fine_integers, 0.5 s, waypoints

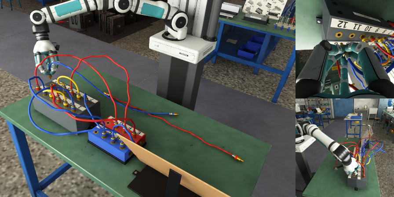R 757 -290 179, 24 41 -88, 53 70 47, 16, tips 0 -13 143, 13 -6 146, 13 13 145, -11 13 145, -12 -4 145. Base. Camera 1390 678 798, -70 -44 -57, -57 82 6
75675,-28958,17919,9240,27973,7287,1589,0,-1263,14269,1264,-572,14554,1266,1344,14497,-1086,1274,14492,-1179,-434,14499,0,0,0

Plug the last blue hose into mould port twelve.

75578,-28899,16425,9365,27980,7688,139,0,-1040,14175,-28,43,13753,346,462,13798,-283,395,13792,16,30,13718,-2,-15,1
